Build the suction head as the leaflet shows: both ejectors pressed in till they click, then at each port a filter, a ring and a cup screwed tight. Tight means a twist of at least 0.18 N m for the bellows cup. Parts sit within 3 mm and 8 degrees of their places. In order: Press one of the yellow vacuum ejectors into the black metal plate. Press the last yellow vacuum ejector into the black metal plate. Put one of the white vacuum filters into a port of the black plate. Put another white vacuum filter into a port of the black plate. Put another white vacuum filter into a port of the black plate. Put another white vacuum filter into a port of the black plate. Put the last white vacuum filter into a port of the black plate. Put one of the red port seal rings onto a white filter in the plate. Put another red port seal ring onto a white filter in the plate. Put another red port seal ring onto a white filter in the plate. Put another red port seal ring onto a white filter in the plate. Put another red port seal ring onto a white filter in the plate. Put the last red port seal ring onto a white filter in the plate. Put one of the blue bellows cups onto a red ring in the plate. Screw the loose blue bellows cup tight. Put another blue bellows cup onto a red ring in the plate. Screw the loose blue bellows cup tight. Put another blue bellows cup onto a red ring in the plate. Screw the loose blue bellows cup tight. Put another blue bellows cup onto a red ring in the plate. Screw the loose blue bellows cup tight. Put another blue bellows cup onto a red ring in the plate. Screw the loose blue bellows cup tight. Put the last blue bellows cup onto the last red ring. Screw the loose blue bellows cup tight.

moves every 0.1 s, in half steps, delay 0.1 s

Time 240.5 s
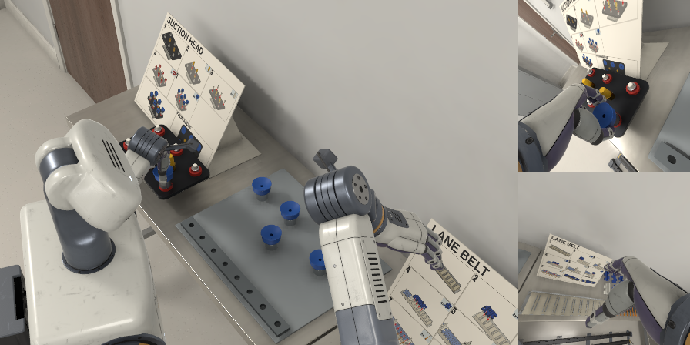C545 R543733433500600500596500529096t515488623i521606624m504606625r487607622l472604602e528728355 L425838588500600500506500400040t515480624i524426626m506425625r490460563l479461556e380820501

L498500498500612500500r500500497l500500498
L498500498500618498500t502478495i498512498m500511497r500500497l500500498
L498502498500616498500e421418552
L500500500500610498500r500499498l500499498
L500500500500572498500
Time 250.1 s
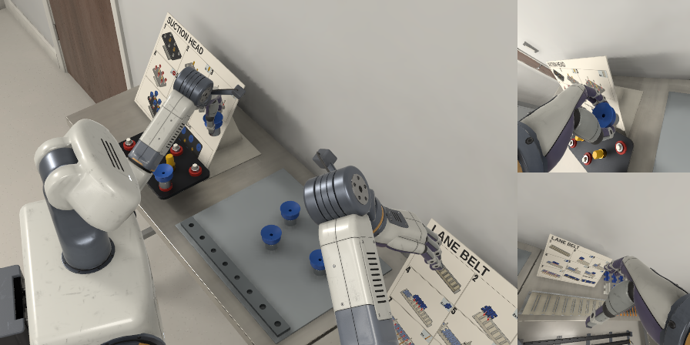C545 R543733433500600500596500529096t515488623i521606624m504606625r487607622l472604602e528728355 L455814613500600499493499400039t515480624i524426625m506426625r490458556l478458551e405809538

L405498565502464500500
L407502565502464502500
L407510565500464502500e485478521
L409522563500464502500e485480519
L413536561502464502500e491484514
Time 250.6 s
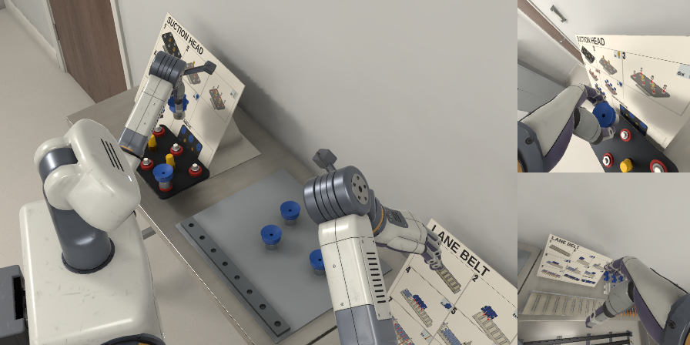C545 R543733433500600500596500529096t515488623i521606624m504606625r487607622l472604602e528728355 L428815632501600499527499404039t515480624i524426625m506426625r490458556l478458551e401804543

L430562550502466502500
L450580537502468500500
L475582517500480500500
L492564506
L502538500502498502500
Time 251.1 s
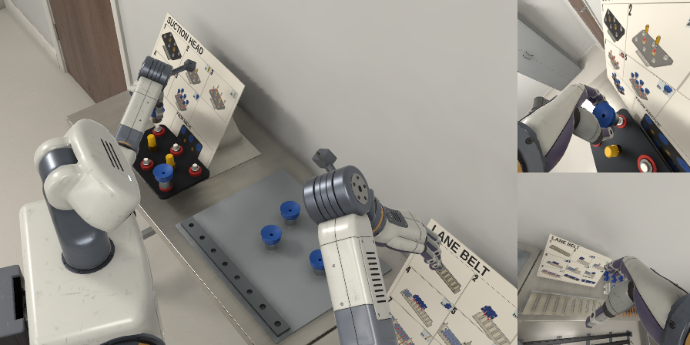C545 R543733433500600500596500529096t515488623i521606624m504606625r487607622l472604602e528728355 L415832641501600499550499413039t515480624i524426625m506426625r490458556l478458551e402804543

hold
hold
hold
hold
L500502500
L502504500
